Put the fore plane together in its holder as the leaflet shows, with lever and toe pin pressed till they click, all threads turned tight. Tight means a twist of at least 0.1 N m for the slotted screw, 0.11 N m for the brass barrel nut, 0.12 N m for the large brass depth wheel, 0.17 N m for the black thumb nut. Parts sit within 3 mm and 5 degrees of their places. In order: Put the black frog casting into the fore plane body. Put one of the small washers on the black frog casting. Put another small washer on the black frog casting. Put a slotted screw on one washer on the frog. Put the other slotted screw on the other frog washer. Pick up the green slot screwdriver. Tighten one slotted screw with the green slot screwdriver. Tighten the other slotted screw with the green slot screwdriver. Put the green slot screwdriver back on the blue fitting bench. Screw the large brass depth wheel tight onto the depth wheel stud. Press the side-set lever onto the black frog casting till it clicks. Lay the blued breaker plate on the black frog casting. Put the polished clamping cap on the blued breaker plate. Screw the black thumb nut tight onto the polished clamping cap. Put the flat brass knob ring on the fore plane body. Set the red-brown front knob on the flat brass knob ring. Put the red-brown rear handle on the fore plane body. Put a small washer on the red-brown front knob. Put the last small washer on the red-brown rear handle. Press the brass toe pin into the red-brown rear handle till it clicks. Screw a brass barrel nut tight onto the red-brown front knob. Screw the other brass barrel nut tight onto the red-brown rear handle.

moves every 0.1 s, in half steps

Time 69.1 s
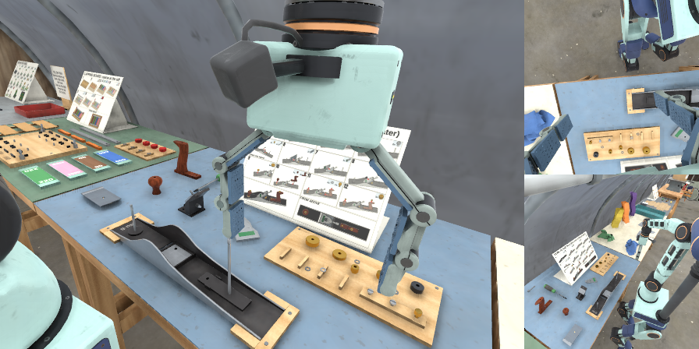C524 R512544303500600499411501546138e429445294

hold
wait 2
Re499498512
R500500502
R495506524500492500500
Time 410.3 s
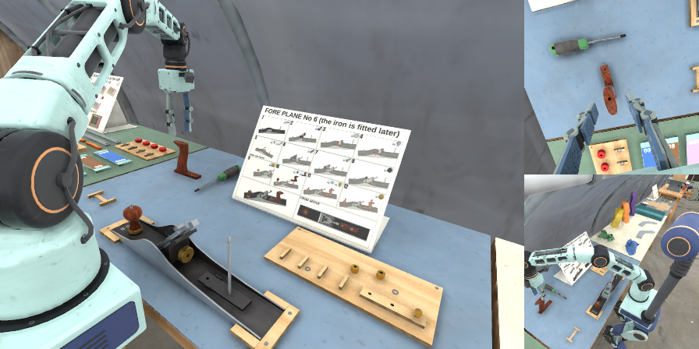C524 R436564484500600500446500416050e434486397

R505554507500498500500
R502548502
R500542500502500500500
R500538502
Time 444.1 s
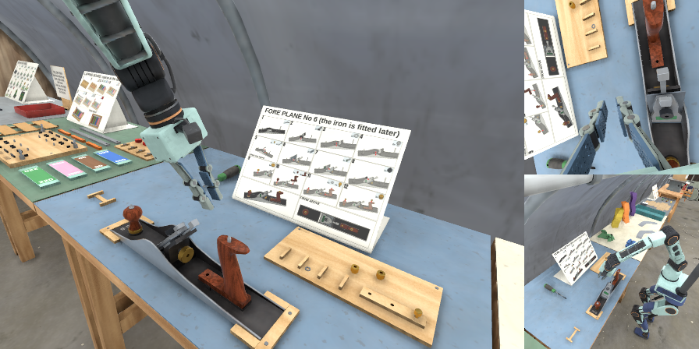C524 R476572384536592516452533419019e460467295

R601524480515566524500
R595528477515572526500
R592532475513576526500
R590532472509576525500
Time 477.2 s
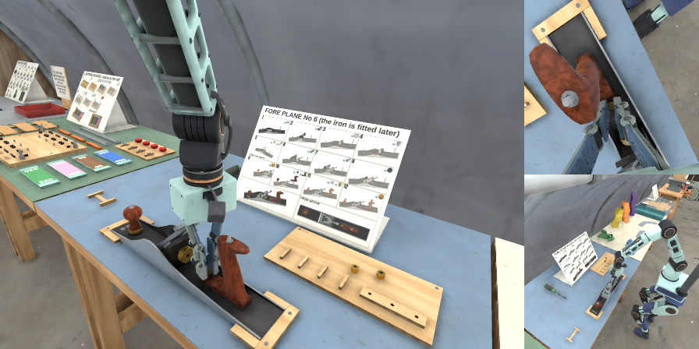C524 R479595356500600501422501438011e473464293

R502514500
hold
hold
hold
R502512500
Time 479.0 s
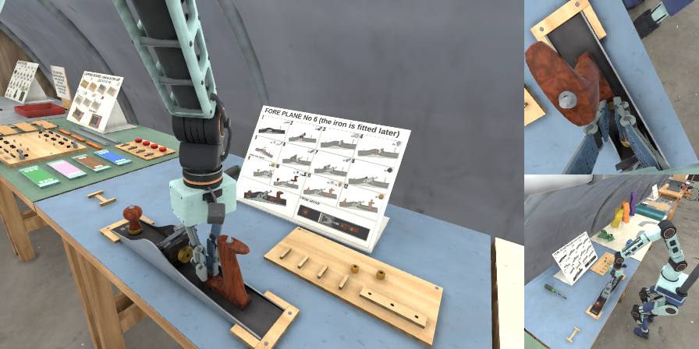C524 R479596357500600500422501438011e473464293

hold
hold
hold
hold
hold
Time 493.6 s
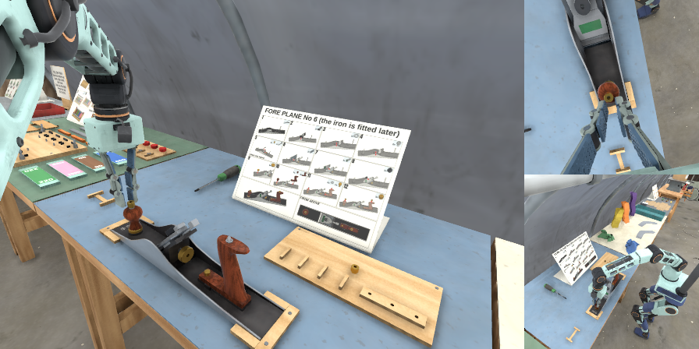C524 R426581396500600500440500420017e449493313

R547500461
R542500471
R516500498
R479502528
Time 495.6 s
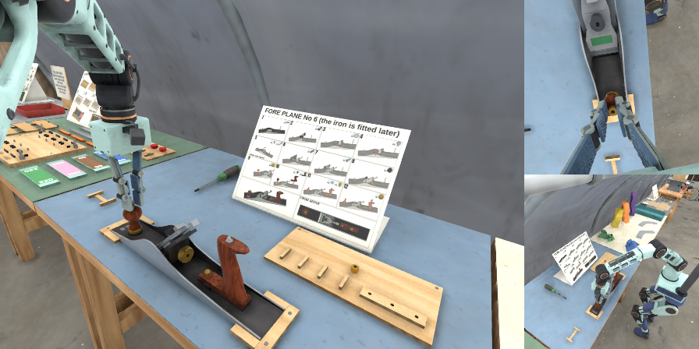C524 R430581393500600500453500412017e452487311

R493502507500440500500
R502498500502462500500
hold
hold
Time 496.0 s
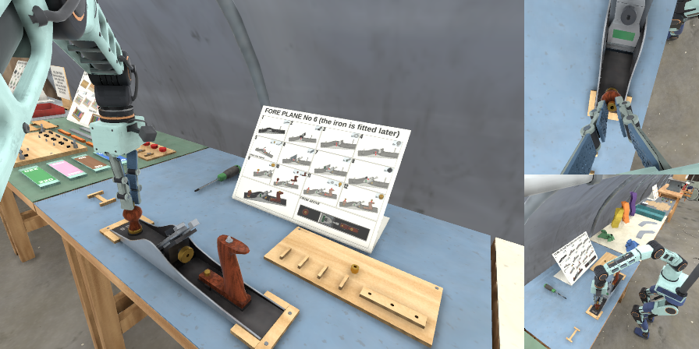C524 R430581394500600500480500402017e453489312

R498500502500500500483
hold
hold
R500500502
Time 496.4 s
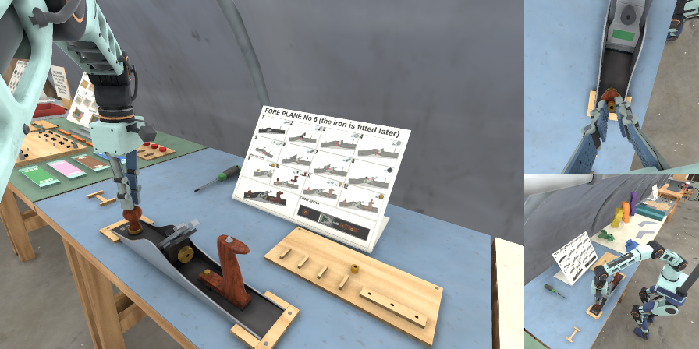C524 R429581394500600500480500402015e453489312

R500500502500504500500
R500500502500516500500
R500500502500530500500
R500500500500500500500
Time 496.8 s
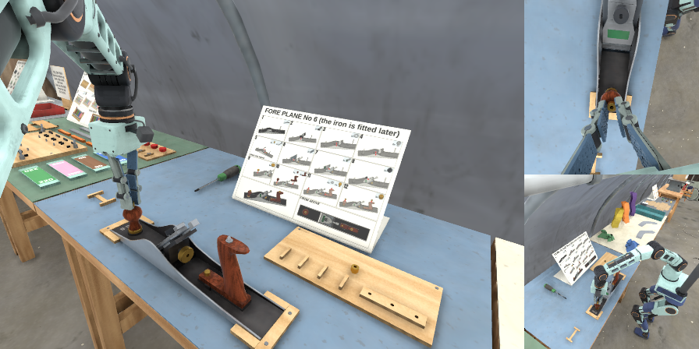C524 R429581394500600500470500405015e453489312

hold
hold
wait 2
R500500500500502500500
R500500500500514500500
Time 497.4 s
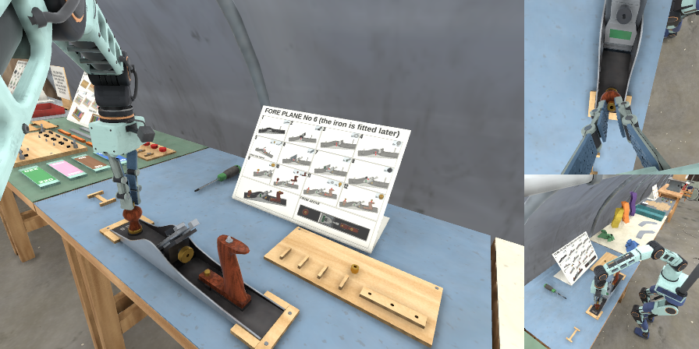C524 R429581394500600500476500403015e453489312

R500500502500528500500
R500500502500534500500
R500500502500530500500
R500500502500520500500
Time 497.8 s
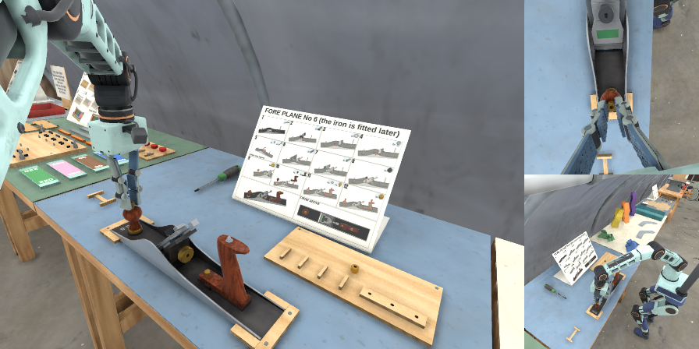C524 R429581394500600500458500409015e452489312

hold
hold
R502500502500500500510
R502500502500500500507
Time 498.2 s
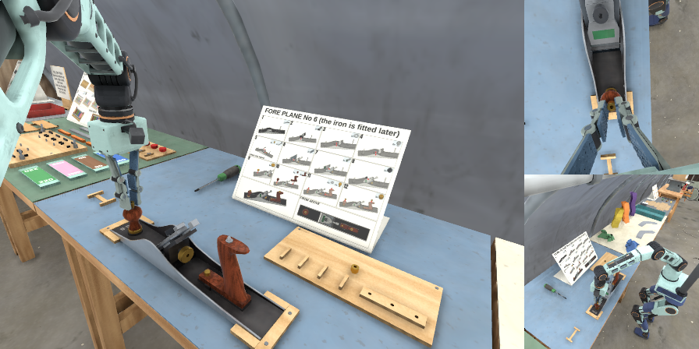C524 R429581394500600500453500412015e452489312

hold
hold
hold
hold
R506474497
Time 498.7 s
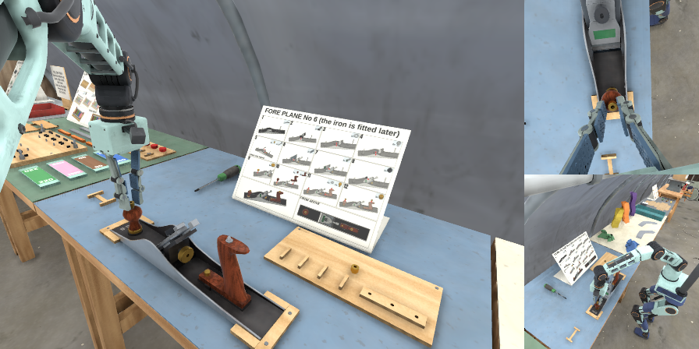C524 R430581394500600500453500412022e452489312

R519454494500496500500
R554464488500490500500
R589488480500486500500
R606496476500484500500
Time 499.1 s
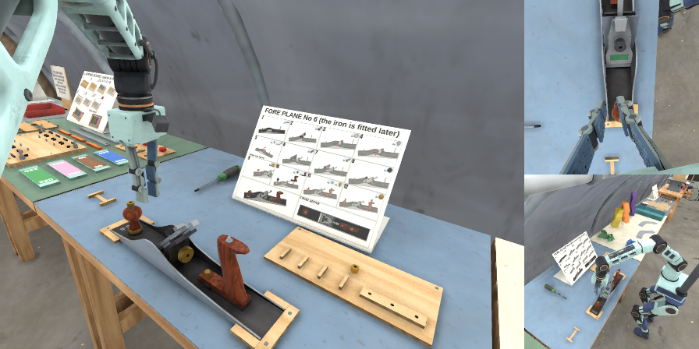C524 R444574391500600500460500408022e458482308

R606494476500482500500
R604496476500482500500
R606498476500482500500
R606496476500482500500
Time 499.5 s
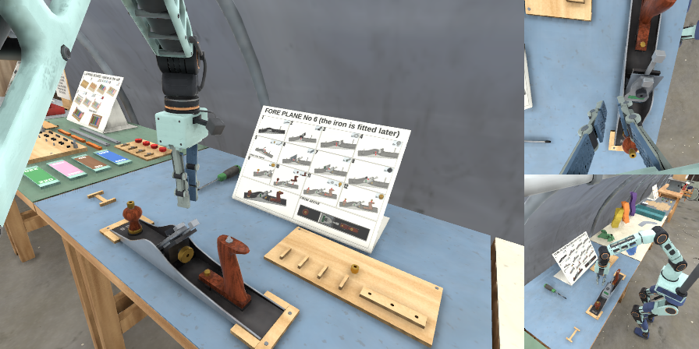C524 R467573386500600500474500404022e471474304

R603496478498482500500e540484485
R605498478500482498500
R602502476500480498500
R604502472500478500500
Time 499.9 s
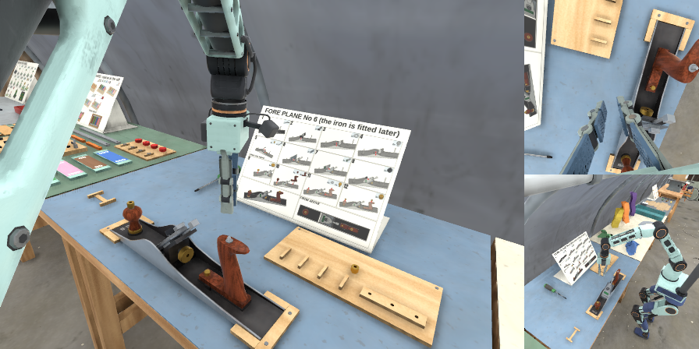C524 R490573381500600500489500401022e480470300

R606506472500474500500
R604510472500472500500
R602512470500470498500
R603518468500472498500
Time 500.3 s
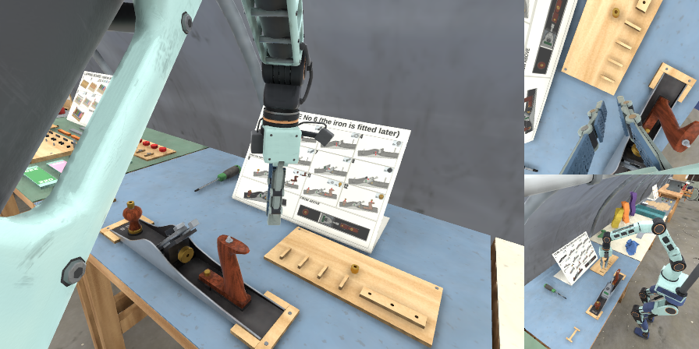C524 R513576374500600500510500401022e492469297

R598520469500474500500
R598522469500476500500
R598526469500478498500
R600528470500478498500
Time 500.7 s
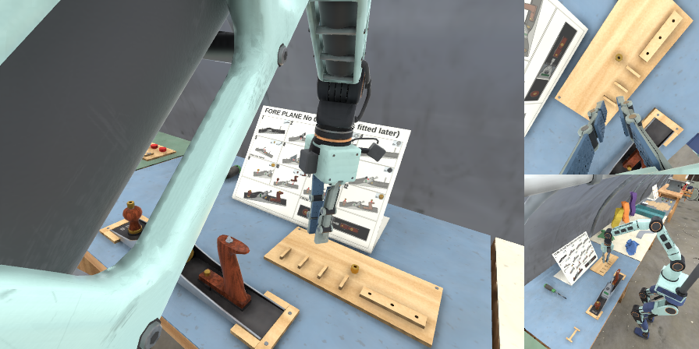C524 R536581368500600500528500404022e504472295

R594526471500480500500
R578520475500484500500e535518496
R558514483500488498500
R527508491500494498500
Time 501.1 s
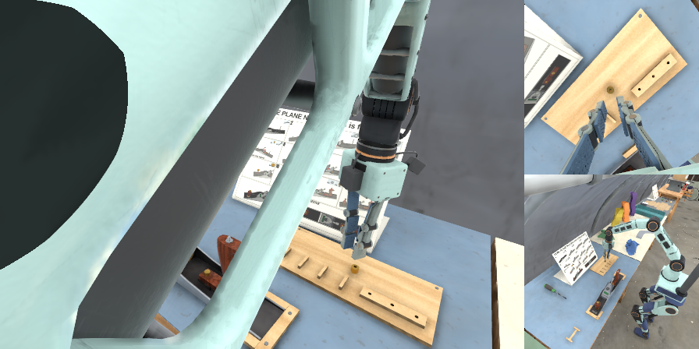C524 R551585363500600500539500408022e512476294

R508502497
R500500500
hold
R500504500500500500506
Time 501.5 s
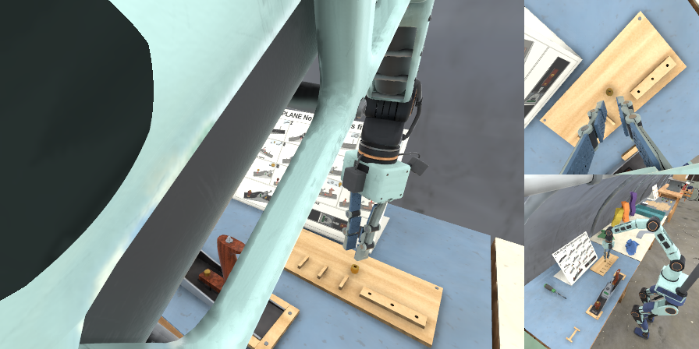C524 R551585363500600500539500408022e513476294

R506518503
R511534507
R513542508
R509540505
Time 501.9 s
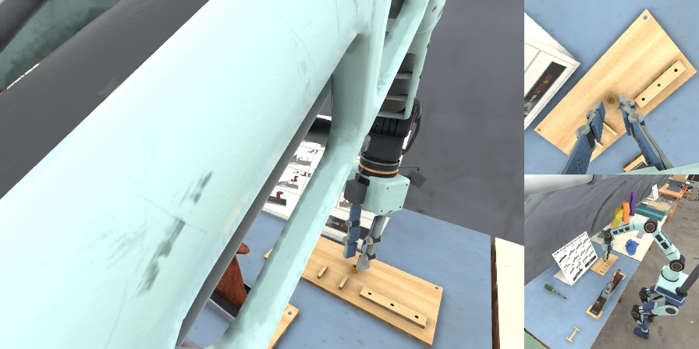C524 R554593364500600499539500408028e515481296

R506534503
R502530500
R500516500
hold
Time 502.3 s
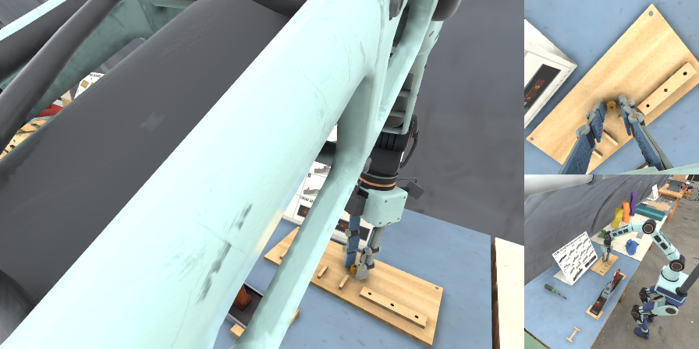C524 R554598364500600500539500408028e517484298

hold
hold
hold
R500500500500500500472
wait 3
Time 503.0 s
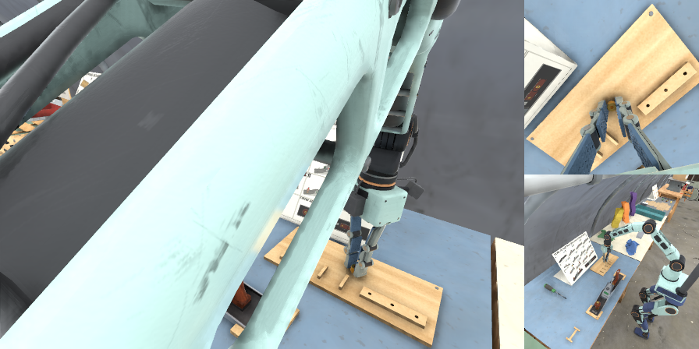C524 R554598364500600500539500408015e516484298

hold
hold
R498486500
R494460497
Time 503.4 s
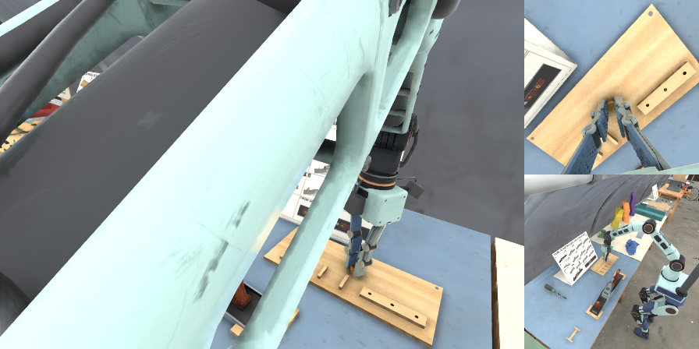C524 R554597364500600500539500408014e516483298

R485432494
R471412492500502500500
R451412490500506500500
R427424489498508500500
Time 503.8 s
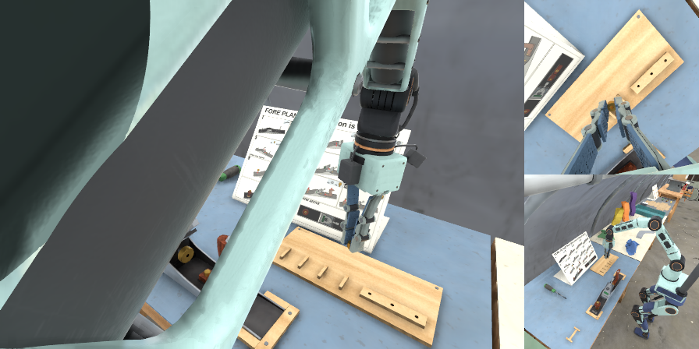C524 R549582363500600501538501408014e510472291

R411442487498506502500
R405450487498506502500
R401456486498508502500
R397460486498510500500
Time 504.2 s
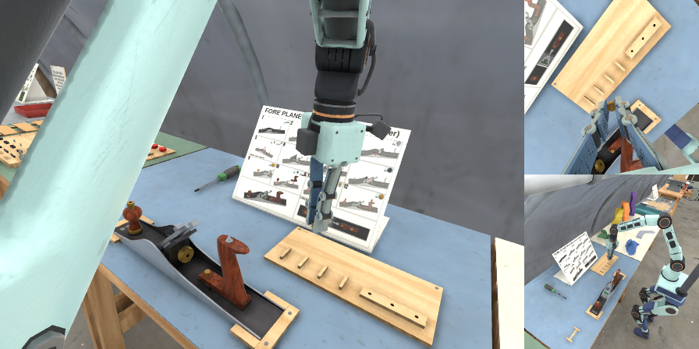C524 R527567360500600500532500405014e498462284

R400468480498512500500
R396474475500516502500
R397484472500520502500
R397494468498522502500
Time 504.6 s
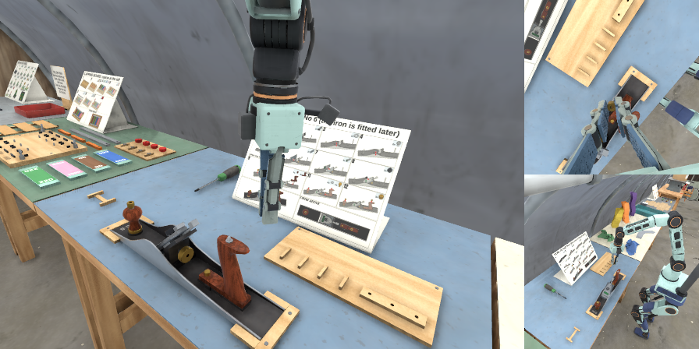C524 R504562354501600501520501402014e487454276

R407502467498522502500
R427504471498518502500
R454504480500512502500
R481502494500506502500
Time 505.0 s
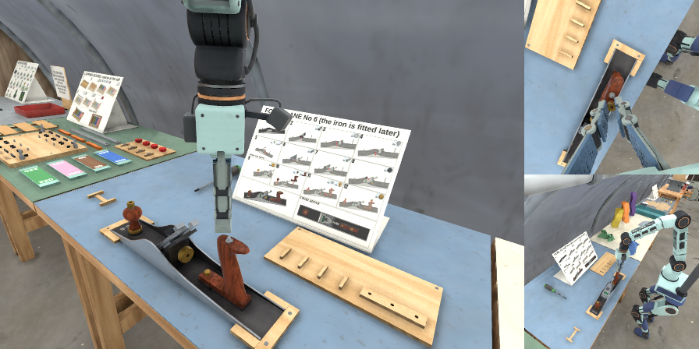C524 R488562348501600500507500400014e481451270

R498502500
hold
hold
R506502501500478498500
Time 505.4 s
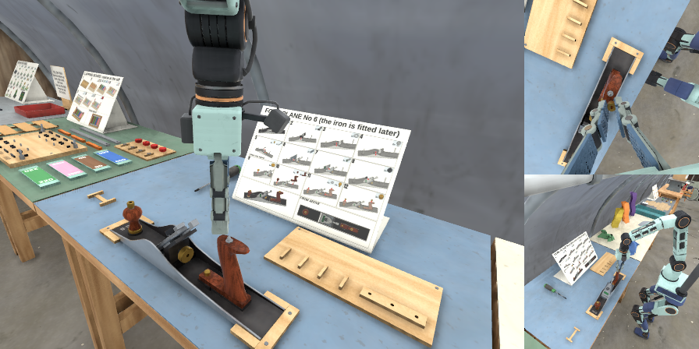C524 R487563348500600500506500400014e481451270

R514504500500454498500
R518506500500446500500e504500502
R514508500502452500500
R508510501502470500500
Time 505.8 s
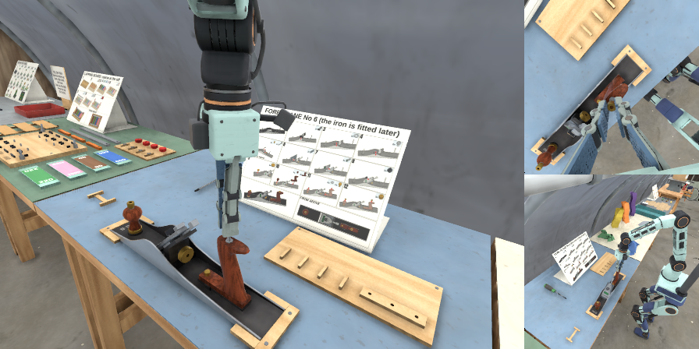C524 R490564348500600500541500409014e482452271

R504512498500488500500
R500512498
R500512500500504500500
R500506500500520500500
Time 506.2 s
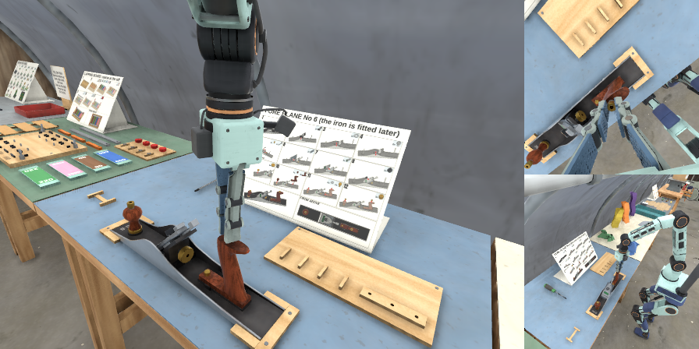C524 R491566348500600500545500411014e483452272

R502504500500536500500
R500504500500552500500
R500504500500558500500
R500504500500538500500
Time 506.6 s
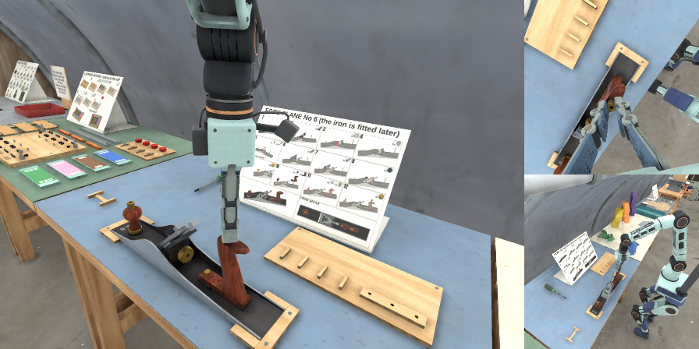C524 R491566348500600500517500401014e482452272

hold
hold
R502502500498500500510
R502500502498500500503
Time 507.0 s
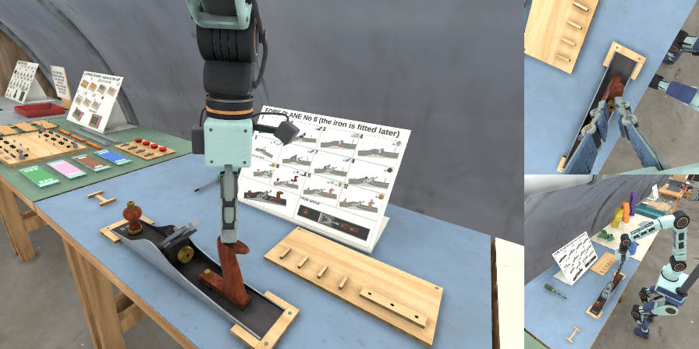C524 R491566348500600500506500400014e482452272

R500500504
R495500505
R481500504
R469500502
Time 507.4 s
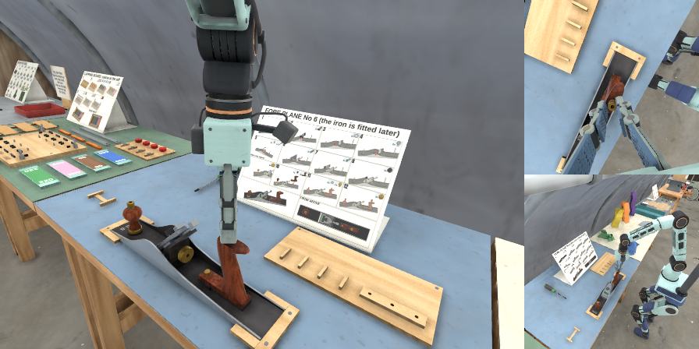C524 R490566348500600499506499400018e482452273

R474500497
R495498491502500500500
R533498492
R560500501
